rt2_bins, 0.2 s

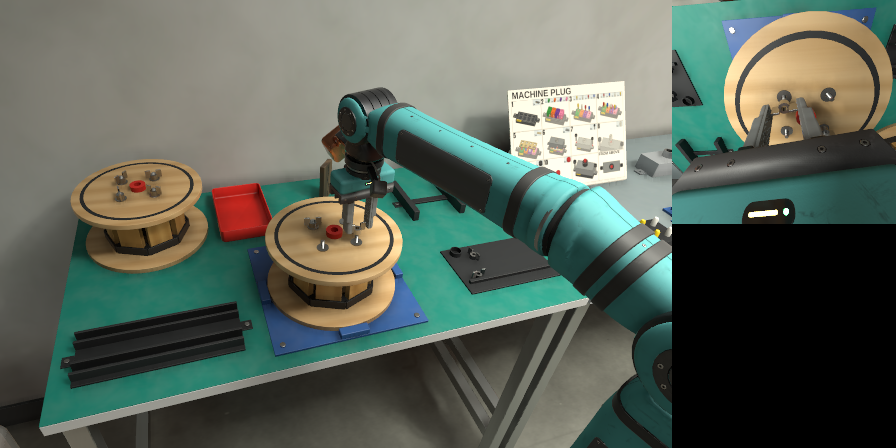R 571 -28 187, 0 0 -100, 19 98 0, 35. Camera 38 474 728, 61 -51 -60, -61 -79 5

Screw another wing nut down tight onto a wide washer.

0 128 128 126 128 128 128 255
